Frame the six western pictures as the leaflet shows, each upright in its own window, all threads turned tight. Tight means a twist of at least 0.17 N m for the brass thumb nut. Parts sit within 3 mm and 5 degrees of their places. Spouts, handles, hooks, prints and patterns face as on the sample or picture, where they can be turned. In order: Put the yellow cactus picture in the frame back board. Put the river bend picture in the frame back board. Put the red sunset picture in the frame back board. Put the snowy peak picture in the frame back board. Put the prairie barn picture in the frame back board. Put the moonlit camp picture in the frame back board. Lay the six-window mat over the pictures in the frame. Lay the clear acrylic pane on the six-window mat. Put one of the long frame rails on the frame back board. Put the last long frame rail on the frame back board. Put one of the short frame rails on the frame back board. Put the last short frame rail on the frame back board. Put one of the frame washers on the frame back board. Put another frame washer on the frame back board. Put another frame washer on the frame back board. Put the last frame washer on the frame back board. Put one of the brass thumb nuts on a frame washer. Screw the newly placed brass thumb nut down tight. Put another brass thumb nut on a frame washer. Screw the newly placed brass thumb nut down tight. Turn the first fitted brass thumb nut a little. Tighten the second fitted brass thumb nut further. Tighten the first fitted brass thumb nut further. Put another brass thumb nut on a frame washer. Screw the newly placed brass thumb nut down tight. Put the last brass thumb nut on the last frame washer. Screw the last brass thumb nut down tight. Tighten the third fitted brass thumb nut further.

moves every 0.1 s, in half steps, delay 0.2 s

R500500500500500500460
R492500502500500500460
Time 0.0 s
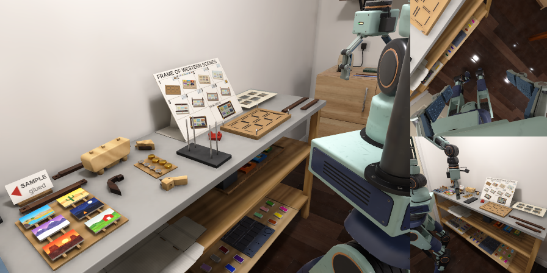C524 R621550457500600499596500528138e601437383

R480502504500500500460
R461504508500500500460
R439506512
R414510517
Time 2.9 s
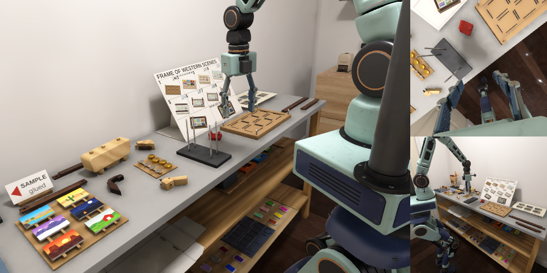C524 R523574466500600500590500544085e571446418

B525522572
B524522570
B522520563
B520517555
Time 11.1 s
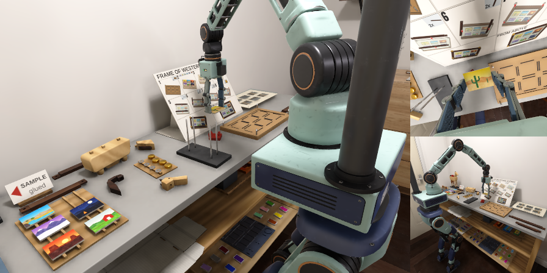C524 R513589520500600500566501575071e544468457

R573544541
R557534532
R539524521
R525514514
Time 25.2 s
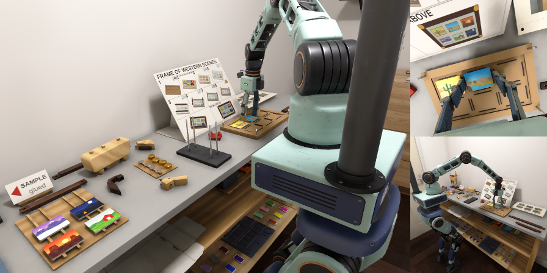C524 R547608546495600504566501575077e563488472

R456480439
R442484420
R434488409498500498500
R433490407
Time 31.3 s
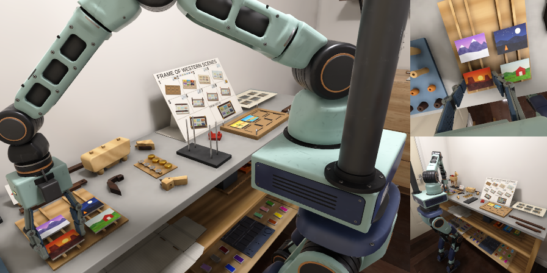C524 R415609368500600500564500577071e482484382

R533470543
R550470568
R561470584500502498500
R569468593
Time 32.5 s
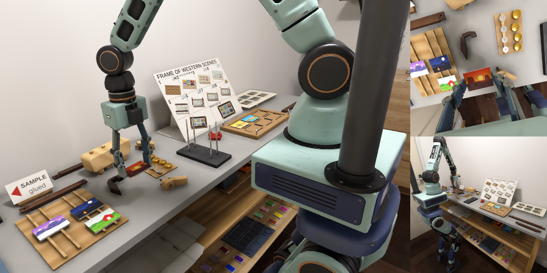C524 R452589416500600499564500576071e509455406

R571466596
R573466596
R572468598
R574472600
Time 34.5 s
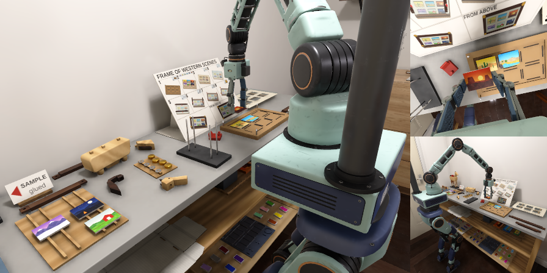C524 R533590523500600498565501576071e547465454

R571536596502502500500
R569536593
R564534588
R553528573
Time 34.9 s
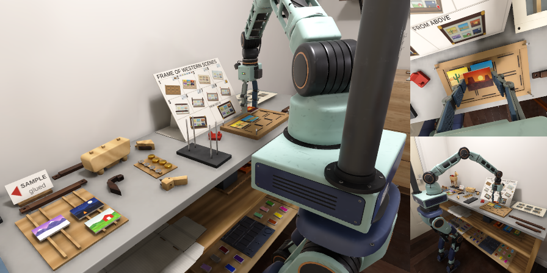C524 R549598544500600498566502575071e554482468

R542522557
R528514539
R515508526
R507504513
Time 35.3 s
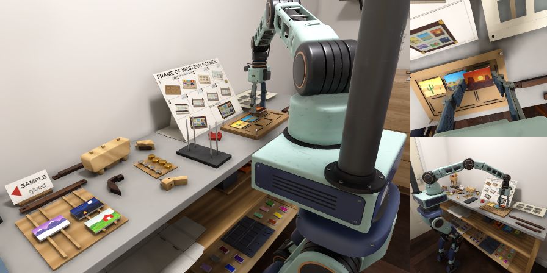C524 R560604559500600498566502575071e560502477

hold
hold
hold
R500508500
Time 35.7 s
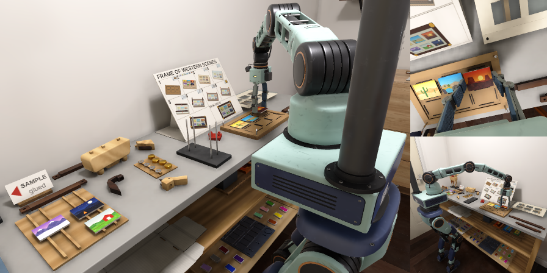C524 R561605561500600499566501575071e561507478

R502516500
R502518498
R500514500
R500510500
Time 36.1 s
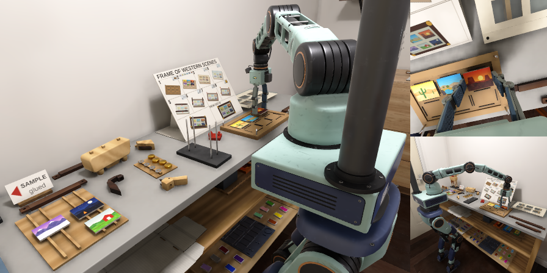C524 R561607561500600499566501575071e561508478

R500508500
hold
hold
R500502500500500500510
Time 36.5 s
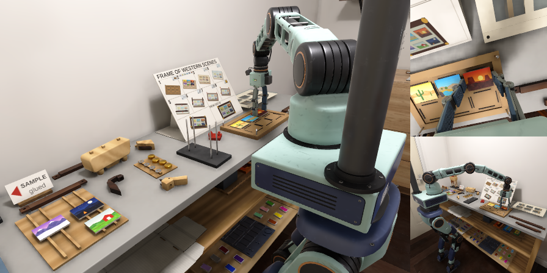C524 R561609561500600499566501575071e561509479

R500502500500500500506
hold
hold
R500498500
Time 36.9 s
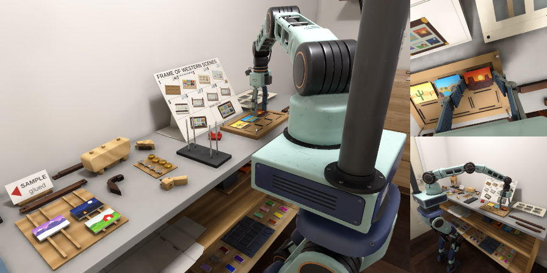C524 R561609561500600499566500575077e561509479

R500488500
R495478497500500500508
R476474480
R454476462
R432480442
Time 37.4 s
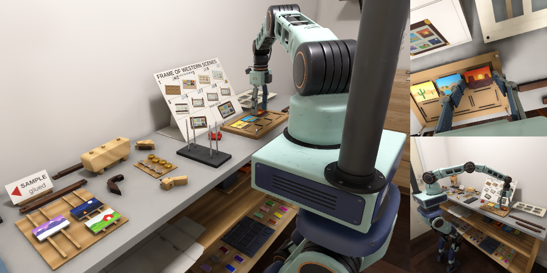C524 R561607561500600499566501575079e561507478

R415482429
R406482422
R405484418
R402488415
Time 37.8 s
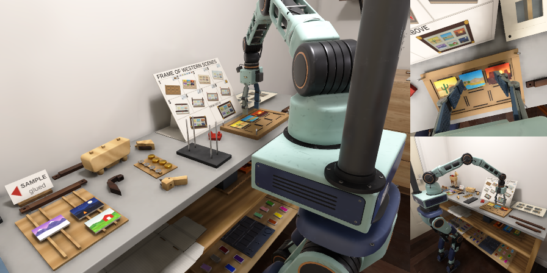C524 R547602549500600500566500575085e554490472

R403490417
R403494419
R400496415498498500500
R403498417
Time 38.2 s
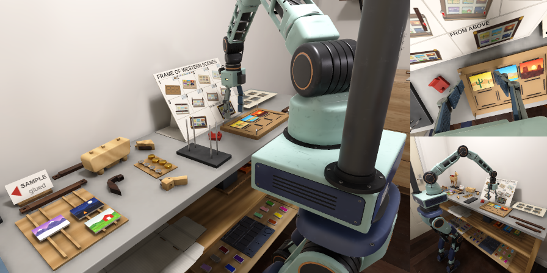C524 R526599531500600500566500575085e543476462

R403498417
R403496417
R400496415
R404496415
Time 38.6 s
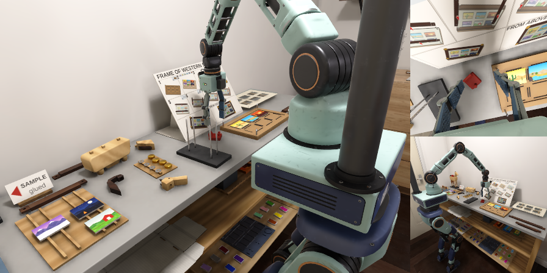C524 R504598513501600500565500576085e531470453

R408498412
R411498407
R414498404
R418498402
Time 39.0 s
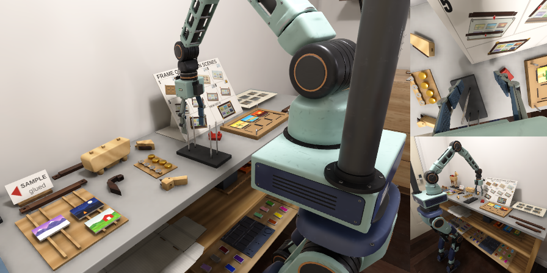C524 R481597491501600500565499576085e518466440

R418498400
R422502399
R425502396
R427502394
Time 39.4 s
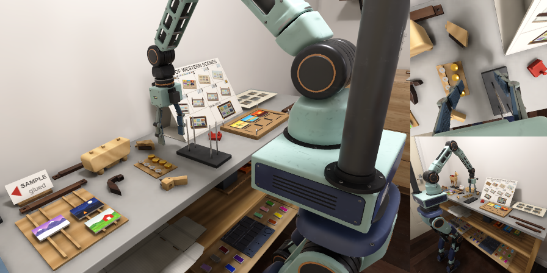C524 R462597470501600500565499576085e509465429

R427502394
R424504392498498500500
R427504396
R427506394
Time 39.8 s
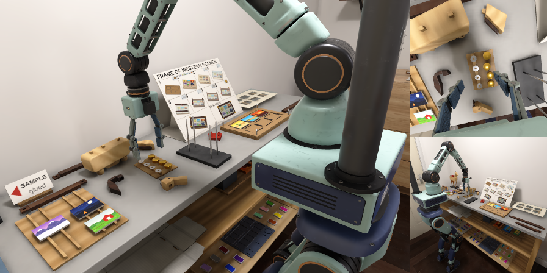C524 R448598449501600500565499576085e503465420

R427506396
R425506394
R429508395
R429508395
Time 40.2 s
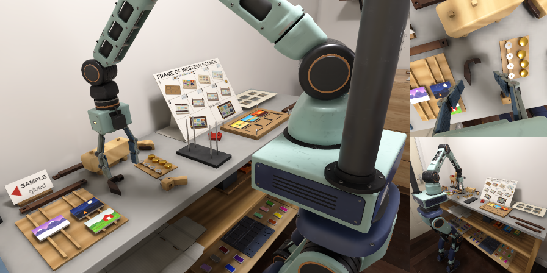C524 R432599426501600500565499576085e494470408

R427508396
R430510399
R435510405
R444510419
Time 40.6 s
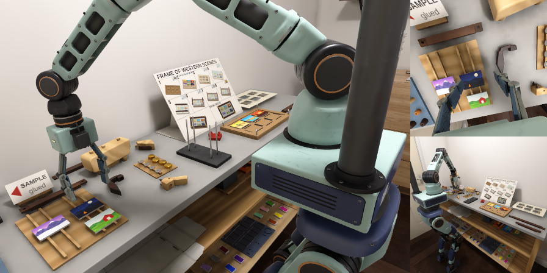C524 R416600403502600500565499576085e485479396

R455508435
R470504459
R481502475
R491502487
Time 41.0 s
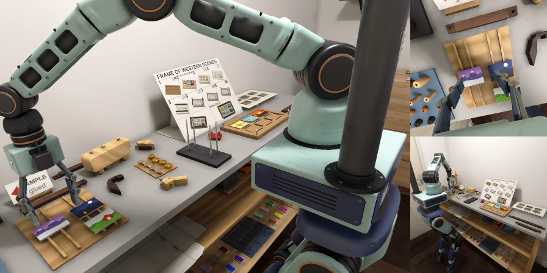C524 R403603385502600500565499576085e479490387

hold
hold
hold
R498506502
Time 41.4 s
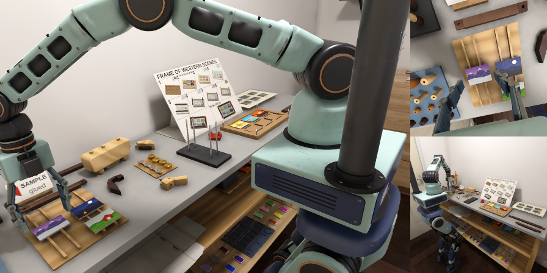C524 R401603382501600500565499576085e478492385

R498514502
R499524504
R497528505
R498524502
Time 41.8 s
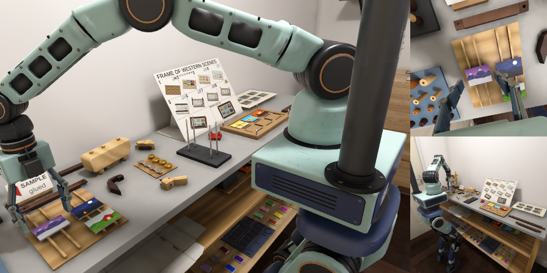C524 R401604382501600500565499576085e478493385

R500516500
R500508500
hold
R500500500
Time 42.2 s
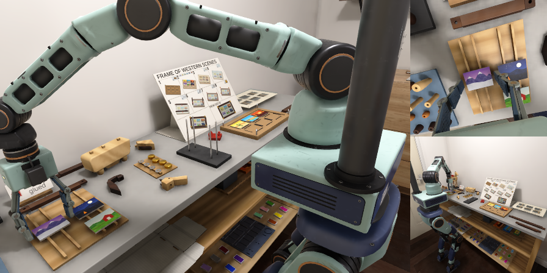C524 R400609383501600500565499576085e476496386

R500500500500500500479
hold
hold
hold
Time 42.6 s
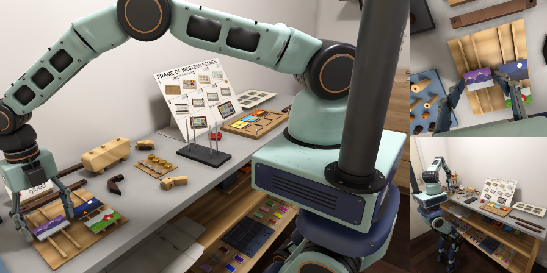C524 R400610383501600500565499576083e476497386

hold
hold
R500500500500500500492
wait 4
R500488500
R505478503
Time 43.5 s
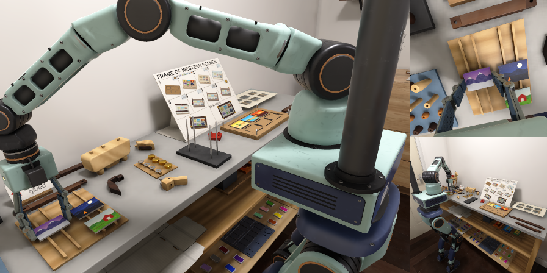C524 R400610383501600500565499576071e476497386

R522474518
R540478539
R562480559
R579484572
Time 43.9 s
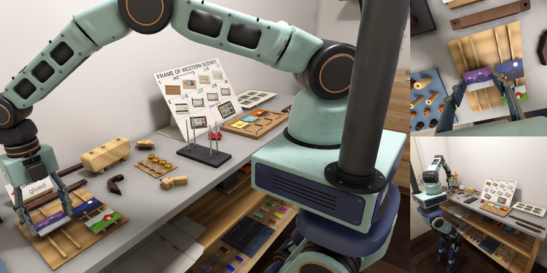C524 R402606384501600500565499576071e478492386

R587486581
R590488585
R594490586
R592490584
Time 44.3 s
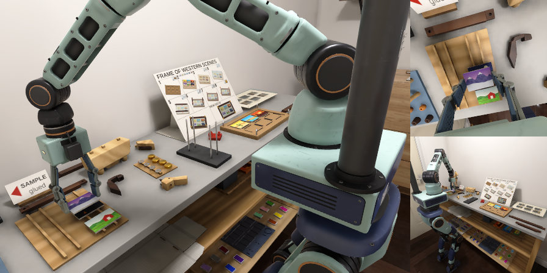C524 R418602399500600500565500576071e486477394

R589492583
R589494583
R589494581
R587494581
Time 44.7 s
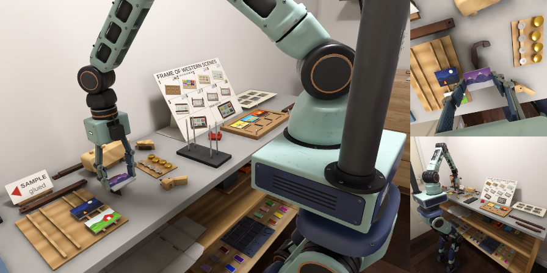C524 R438600417500600499565500576071e497466404

R587496581
R587496581
R587496581500502500500
R589498583
